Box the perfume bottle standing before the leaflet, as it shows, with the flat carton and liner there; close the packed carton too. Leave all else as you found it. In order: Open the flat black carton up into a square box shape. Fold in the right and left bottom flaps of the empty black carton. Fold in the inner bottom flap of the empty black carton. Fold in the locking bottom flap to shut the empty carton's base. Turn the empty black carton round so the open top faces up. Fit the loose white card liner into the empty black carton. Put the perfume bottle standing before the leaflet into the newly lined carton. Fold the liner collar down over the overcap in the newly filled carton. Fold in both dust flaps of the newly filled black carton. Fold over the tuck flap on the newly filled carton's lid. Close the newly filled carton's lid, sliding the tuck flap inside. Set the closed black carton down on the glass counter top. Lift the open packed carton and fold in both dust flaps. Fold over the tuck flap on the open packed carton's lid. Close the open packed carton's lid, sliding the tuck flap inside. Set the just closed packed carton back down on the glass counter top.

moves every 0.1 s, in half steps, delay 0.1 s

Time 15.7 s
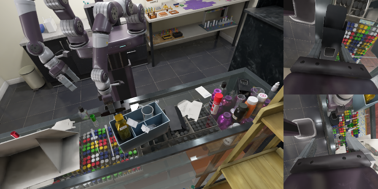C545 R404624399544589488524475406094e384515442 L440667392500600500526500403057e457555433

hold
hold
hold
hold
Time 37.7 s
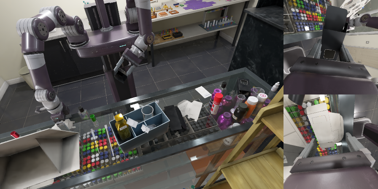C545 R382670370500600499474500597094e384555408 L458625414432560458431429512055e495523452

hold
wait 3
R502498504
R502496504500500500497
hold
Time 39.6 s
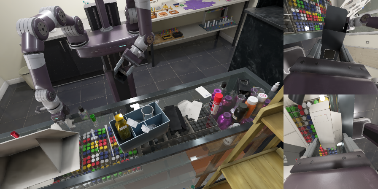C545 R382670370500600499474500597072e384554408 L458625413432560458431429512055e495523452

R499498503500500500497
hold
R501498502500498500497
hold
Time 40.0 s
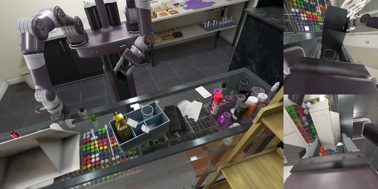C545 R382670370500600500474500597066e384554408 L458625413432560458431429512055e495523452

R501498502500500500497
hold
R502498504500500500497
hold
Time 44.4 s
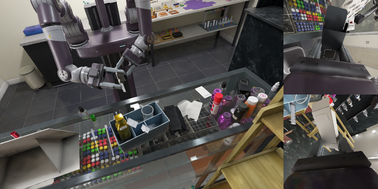C545 R475598371599507490512443581052e407538414 L458625413432560458431429512055e495523452

R522502529558458464500
R515508533557454471500
R509512536555452476500
R505516536546456485500
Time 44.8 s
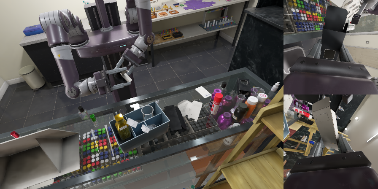C545 R479599377596484521476416549052e410556406 L458625413432560458431429512055e495523452

R501516533536464491500
R500512522521480496500
R498504510508492498500
R499498503
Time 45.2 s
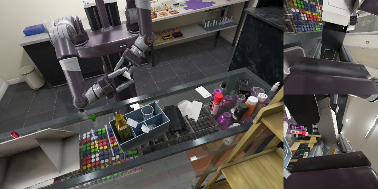C545 R479602382591476534466411528052e412564405 L458625413432560458431429512055e495523452

hold
R496500502
R486508503504494494500
R475516504509488486500
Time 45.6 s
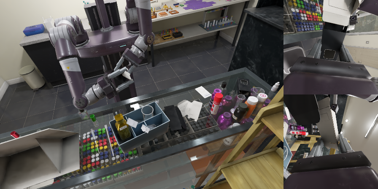C545 R478602382590474535464411527052e412566404 L458625414432560458431429512055e495523452

R477516512
R484512517
R489508519
R490508516
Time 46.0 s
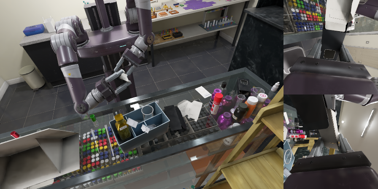C545 R474605384587469537459412523052e411571403 L458625413432560458431429512055e495523452

R493506513
R494506510
R492508502
R487510496
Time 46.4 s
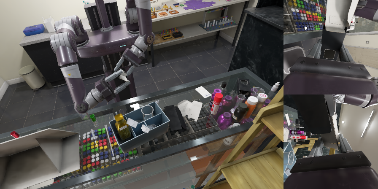C545 R473607385587469538459412523052e410571403 L458625414432560458431429512055e495523452

R485512492
R484512495
R486510507
R490508521501500502500
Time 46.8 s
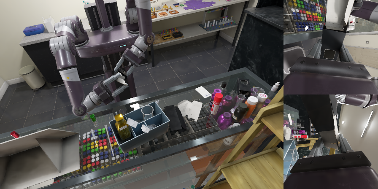C545 R470610384587469538459412523052e408574402 L458625413432560458431429512055e495523452

R500510522500500513500
R507512519502500526500
R508512516507498528500
R506512515511498521500
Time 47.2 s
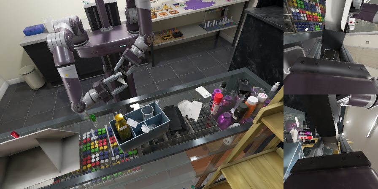C545 R471613388591480537472406520052e408568403 L458625414432560458431429512055e495523452

R503508514508500512500
R500504513505500504500
R501500511
R501496506501498497500
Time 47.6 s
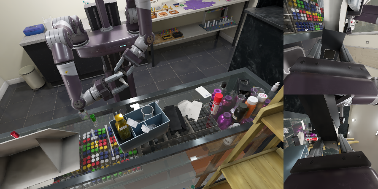C545 R471614390592484536477404516052e408566404 L458625413432560458431429512055e495523452

R496502505496496497500
R488508504493496499500
R486508512493500499500
R487506522493504499500
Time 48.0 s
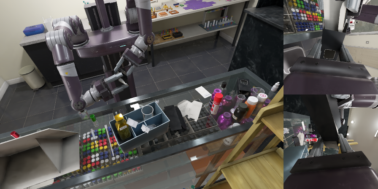C545 R470616391591484538475405519052e407567403 L458625413432560458431429512055e495523452

R492502520
hold
hold
hold
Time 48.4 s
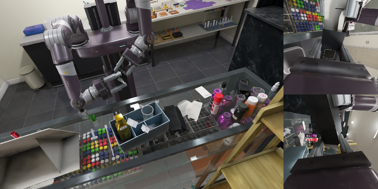C545 R469616393591485537475406521051e407566403 L458625414432560458431429512055e495523452

R499498503500500500524
R499498503
hold
hold
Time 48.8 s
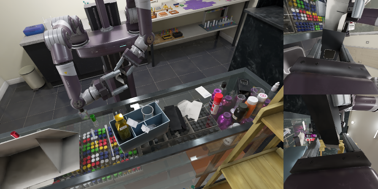C545 R469616393591485537475405521075e407566403 L458625413432560458431429512055e495523452

R496498502500502500500
R483500493500512504500
R469502484501522511500
R461502477497534520500
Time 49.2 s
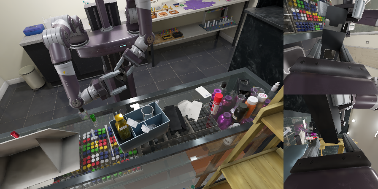C545 R466617391595488530480405523075e404563404 L458625413432560458431429512055e495523452

R461500477492540529500
R461500482488540538500
R464500482485538541500
R462500483483534545500
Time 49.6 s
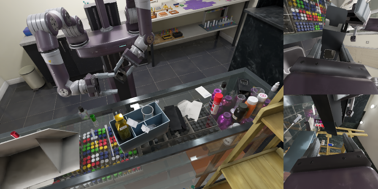C545 R457617386599512501511406532075e396547409 L458625414432560458431429512055e495523452

R460500483484530548500 L501500502497502499500
R455498483487528549500 L502502499486510491500
R452496484487528549500 L502506495472522481500
R447496484487528549500 L503512492455534469500
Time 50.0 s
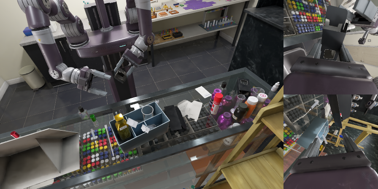C545 R448617382587544477549420535075e394529421 L458626413432560457428435524055e495524452

R444498486490528550500 L503516492445544463500
R439498486494528550500 L503516489441548459500
R435498488497528551500 L505516488440550457500
R431502488500530549500 L505518488439550455500
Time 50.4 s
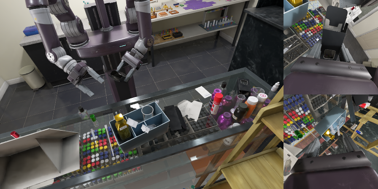C545 R435617379560568459579445525075e396517434 L459630410434561455431476568055e495527450

R428504492503532550500 L503518489439550455500
R427510493508530550500 L503516487441548454500
R427514494510528551500 L503516489443548455500
R431522497513526552500 L504514491453542461500
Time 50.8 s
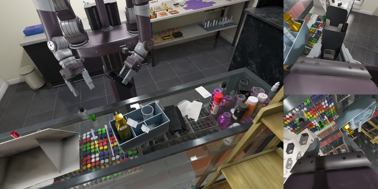C545 R419619377524585453597475504075e398512441 L459634407437561452460528587055e494531450

R437530501517522550500 L504510494465532471500
R445536503525518545500e524528468 L501504497480516483500
R454542506536516535497 L500500500493506495500
R468552512544518511496
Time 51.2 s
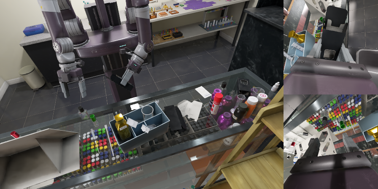C545 R407627378490594469599507489074e403517435 L460635406439562451478547586055e494532449

R480558513546522490500
R492556511538520478497
R498550510528514479500
R501530506513508486497
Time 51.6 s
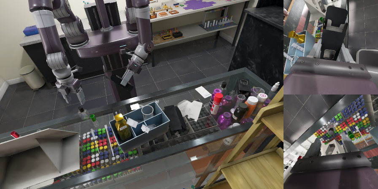C545 R405639380497600498598502478068e400526422 L460636406438562451479547586055e494532449

hold
R502498504499500498497
R502498504500500500500
R501498502500500500497
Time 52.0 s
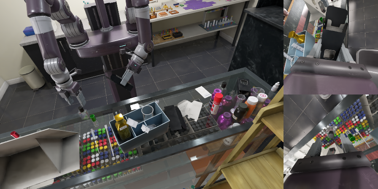C545 R405640380500600500597500477062e399527421 L460635406438561451478547586055e494532449

hold
R498498501500500500497
hold
R499498503500500500497
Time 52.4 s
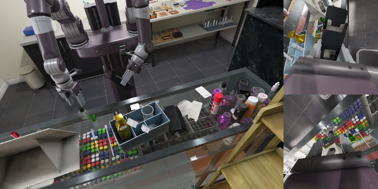C545 R405640380500600500597500477056e399528421 L460635406438562451478547586055e494532449

L500496504
R502498504500500500497
L499498503
hold
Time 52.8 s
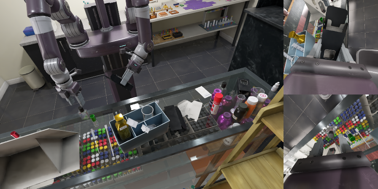C545 R405640380500600500597500477050e399528421 L460635406438562451478547586055e494532450

hold
R499512503498486501490
R500524504500474500500
R500536504500478500500
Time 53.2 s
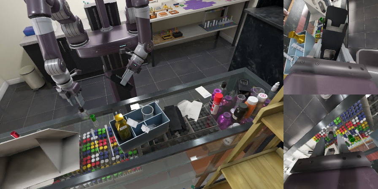C545 R405643380500600500599500486040e399529420 L460635406438562451478547586055e494532450

R500538504
R499530503
R501516502
R501506502
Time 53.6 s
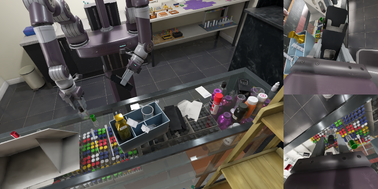C545 R405649380500600500599500490040e400533417 L460635406438562451478547586055e494532450

hold
hold
R499496503500500500475
hold
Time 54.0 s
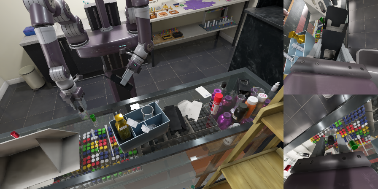C545 R405649380500600500599500490023e400533417 L460635406438562451478547586055e494532450

hold
R501498502
hold
R501498502500500500494
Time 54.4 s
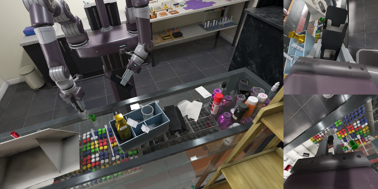C545 R405649380500600500599500489021e400533417 L460635406438562451478547586055e494532450

hold
R499498503
hold
hold
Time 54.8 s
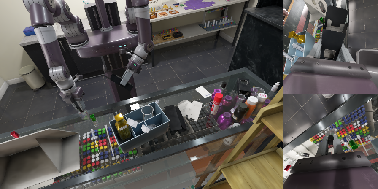C545 R405649380500600500599500489021e400534417 L460635406438562451478547586055e494532450

hold
R502472504
R502444504
R504412507
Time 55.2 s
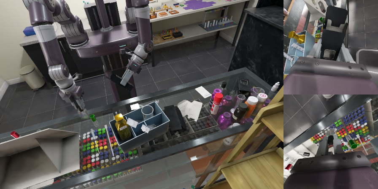C545 R405644380500600500599500489021e399530419 L460635406438562451478547586055e494532450

R506396517499502498500
R513386525497508495500
R519388533497514490500
R526394543496526479500
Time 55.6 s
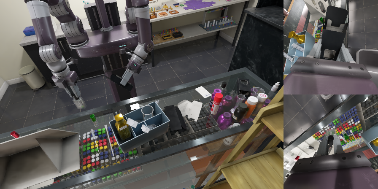C545 R408622385503600498599496485021e398516434 L460635406438562451479547586055e494532450

R535400552498540470500
R546412564500552460500
R554424574500558453500
R562442581506560445500
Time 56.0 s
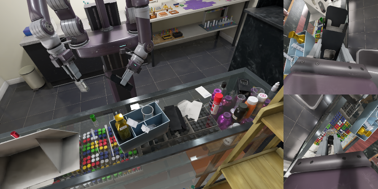C545 R416604397528596491584471454021e394505455 L460635406438562451479547586055e494532450

R565460583512562440500
R568482575518562439500
R564502559521558440500
R554522535518542452500
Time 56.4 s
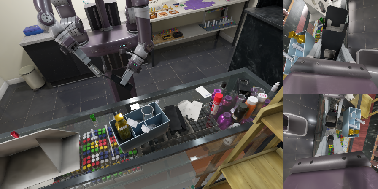C545 R430600412559579482540452422021e392502467 L460635406438561451478547586055e494532449

R541532515512526467500
R522524504507512483500e502516470
R507510501504506494500e500508491
Re498502501
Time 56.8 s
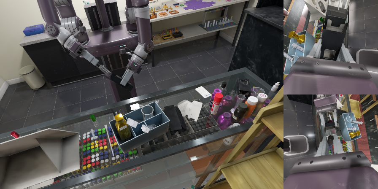C545 R435605414568570479522453415021e392505461 L460635406438562451478547586055e494532450

hold
hold
R499498503
hold
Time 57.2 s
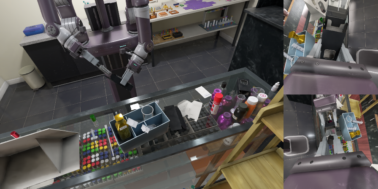C545 R435605414568570479522453415021e392505462 L460635406438561451478547586055e494532450

hold
hold
R509504504499494494500
R518508504498490487500
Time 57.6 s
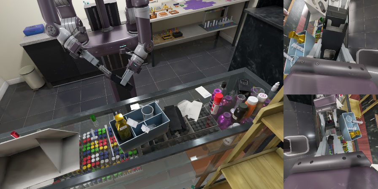C545 R436605414569569480523452415021e392506460 L460635406438562451478547586055e494532450

R518514500499492489500
R513516495501496493500
R502518495500498496500
R493518490500498496500
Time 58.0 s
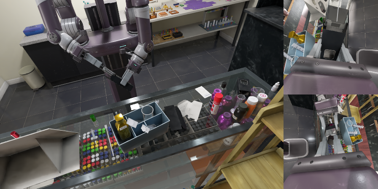C545 R439609413574565483524451416021e393509452 L460635406438562451478547586055e494532450

R498518492
R507518492
R508512498
hold
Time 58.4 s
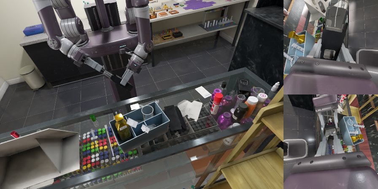C545 R439613411575564483523451416021e393512447 L460635406438562451478547586055e494532450

hold
R499498503
hold
hold
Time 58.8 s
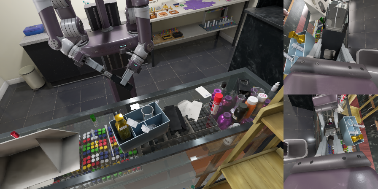C545 R439613411575564483523451416021e393512447 L460635406438562451478547586055e494532450

R506502499
R511508499
R506510508
R500508513
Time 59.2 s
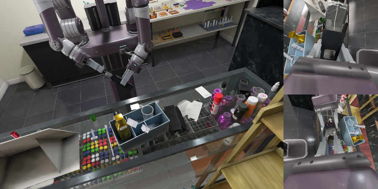C545 R441614411575564483523451416021e394514446 L460635406438562451478547586055e494532450

R501500506
R506498495
R520510490
R534524492498502501500
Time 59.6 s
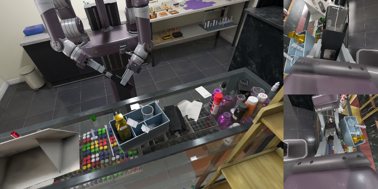C545 R442615410575564484524451416021e395514444 L460636406439562451478547586055e494532450

R542532494499502503500
R547536496499502503500
R542532499
R538530496
